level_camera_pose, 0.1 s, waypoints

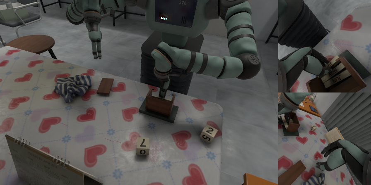R -149 329 600, 0 100 0, 11 0 -99, 28, tips 13 19 105, 18 60 105, 4 59 105. L 111 481 520, -11 90 -41, -26 -43 -87, 9, tips 14 -27 105, 18 -49 106, 3 -50 105. Base. Camera 530, 2 66 75, 100 -3 0
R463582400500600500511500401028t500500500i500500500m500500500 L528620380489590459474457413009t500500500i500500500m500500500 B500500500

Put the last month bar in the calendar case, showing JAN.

L527620377488590459471457414000t501488496i499509497m501502499
